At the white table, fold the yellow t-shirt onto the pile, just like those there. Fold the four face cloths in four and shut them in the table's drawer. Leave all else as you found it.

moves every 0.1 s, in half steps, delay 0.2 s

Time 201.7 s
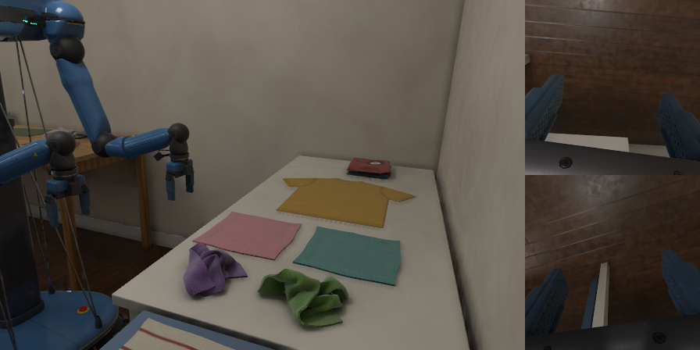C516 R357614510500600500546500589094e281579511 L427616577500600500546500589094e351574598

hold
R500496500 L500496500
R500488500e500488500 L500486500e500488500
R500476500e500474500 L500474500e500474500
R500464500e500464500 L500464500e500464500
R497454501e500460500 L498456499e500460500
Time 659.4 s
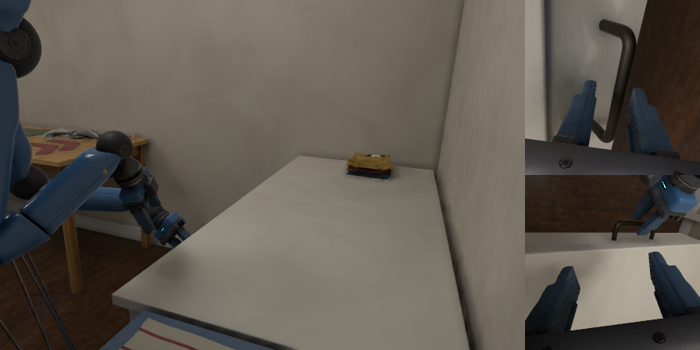C516 R431595474518588545498455589071e377580392 L447640516574562472443579523034e335582499

L459464521500500500513
L459462523
L462466520
L479480512
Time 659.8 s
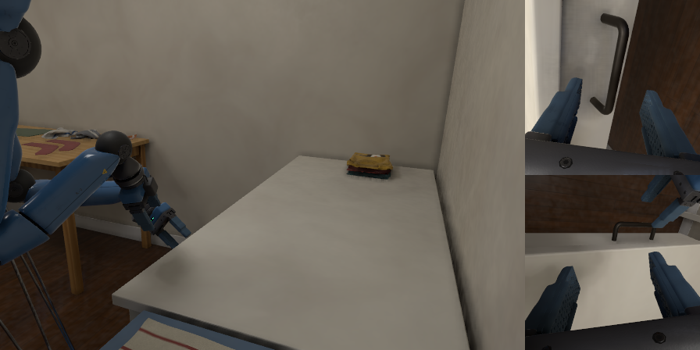C516 R431595474518588545498455589071e376580392 L438633521574562472443579523059e327583496

L494494504
hold
hold
hold
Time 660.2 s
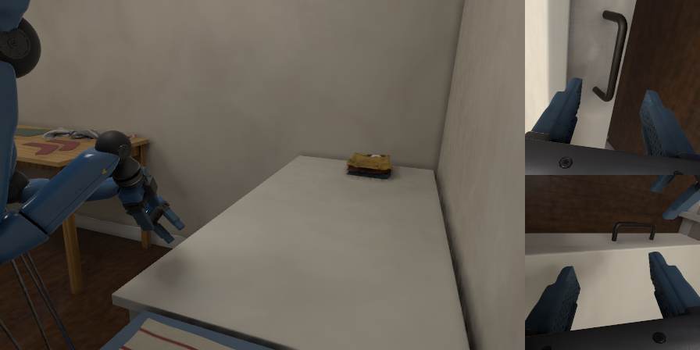C516 R431595474518588545498455589071e376580392 L435630522574562472443579523059e325583495

hold
R497494507500498500504 L482486509501500503508
R495490515503498499509 L465472519502500505515
R494488517 L458468520504500506500
R494486517503500499514 L458468520502500505519
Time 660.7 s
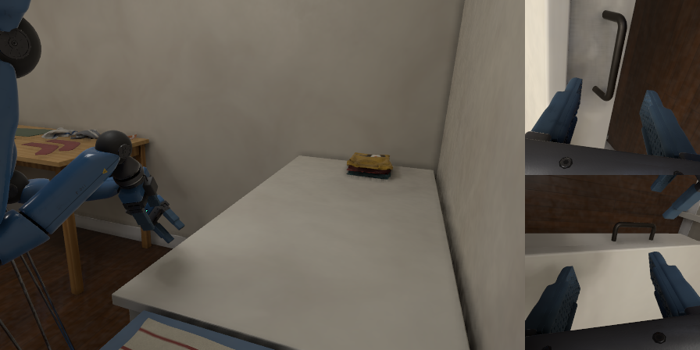C516 R430594475518588545497455589071e377580393 L433629523573562472442578523059e325583495

R494486517503500499500 L459466521501500507500
R492488516504500500505 L460468519501500507508
R494488517504500500500 L460468519501500507500
R494490517503500499500 L462470520503498508500
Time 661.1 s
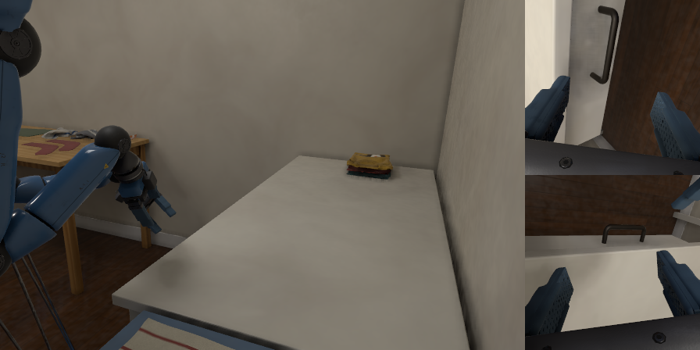C516 R429591479518586547497453588090e380581394 L423621528570567473438575525088e320583492

R495494511 L477482511
R498498504
hold
hold
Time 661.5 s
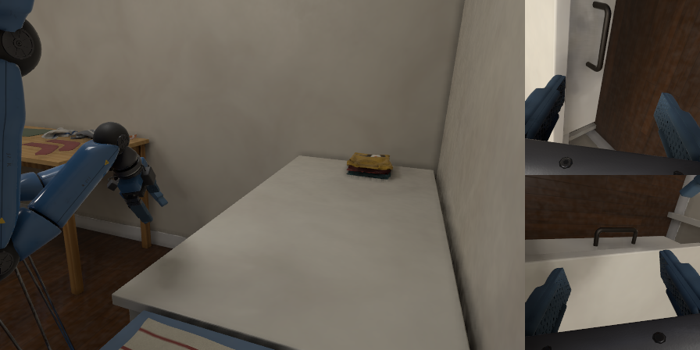C516 R428590482519585548497451587090e382581395 L416616531567570475435572525090e319583492

hold
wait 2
R498498499
hold
hold
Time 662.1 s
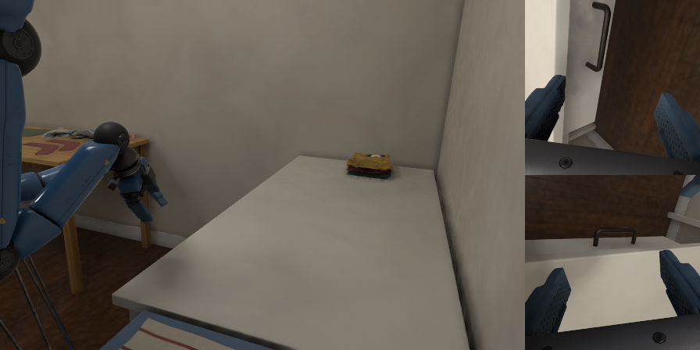C516 R428589482519585549497451587090e382581395 L416616531567570475435572525090e319583492

hold
hold
hold
hold
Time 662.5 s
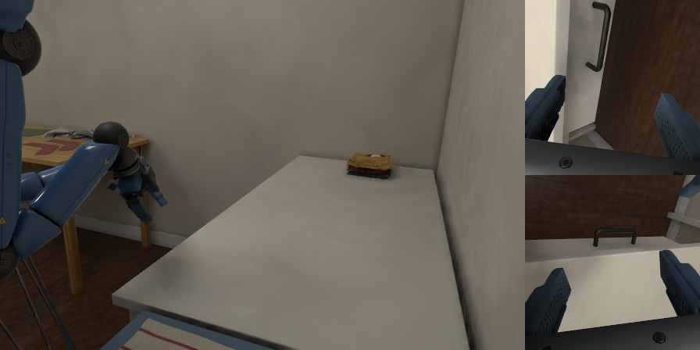C516 R428589482519585549497451587090e382581395 L416616531567570475435572525090e319583492

hold
hold
hold
hold
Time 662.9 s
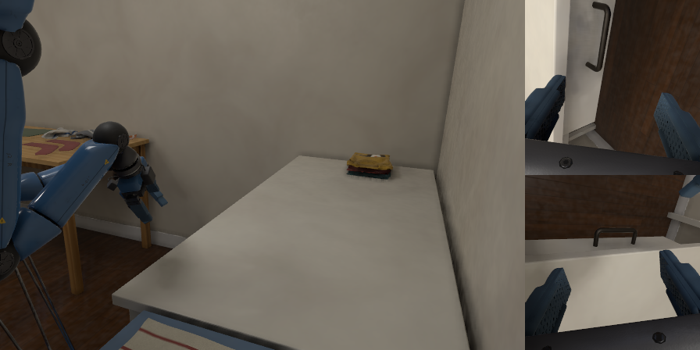C516 R428589482519585549497451587090e382581395 L416616531567570475435572525090e319583492

done
